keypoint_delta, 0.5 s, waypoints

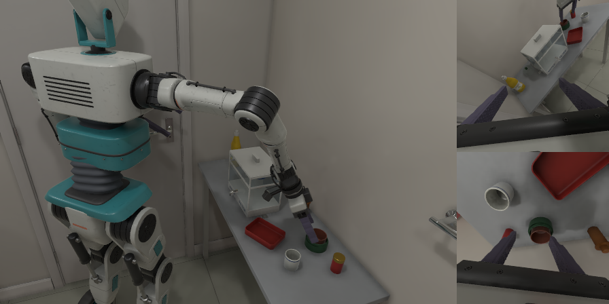R 310 682 763, 47 88 -4, 9 0 100, 82. L -218 467 1167, 82 57 4, -25 42 -87, 128. Camera 773, 2 46 89, 100 -4 0

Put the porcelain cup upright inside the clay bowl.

R416493426489504497495504497 L500500500500500500500500500
